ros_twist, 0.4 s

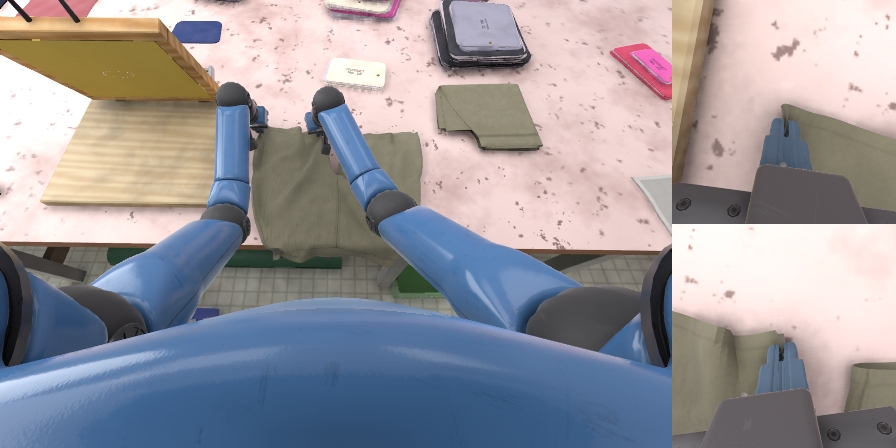R 716 53 33, 44 15 -89, 27 -96 -3, 3. L 729 246 33, 45 0 -90, -1 -100 0, 2. Base. Head 0 66. Camera 90 0 714, 41 0 -91, 0 -100 0

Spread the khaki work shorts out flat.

right_twist: {linear: {x: 0.033, y: -0.007, z: -0.001}, angular: {x: 0.07, y: -0.08, z: -0.11}}
right_gripper: {position: 0.004}
left_twist: {linear: {x: 0.030, y: 0.011, z: 0.001}, angular: {x: 0.00, y: -0.06, z: 0.02}}
left_gripper: {position: 0.003}
cmd_vel: {linear: {x: 0.000, y: 0.000}, angular: {z: 0.000}}
head: {pan: 0.00, tilt: 0.00}
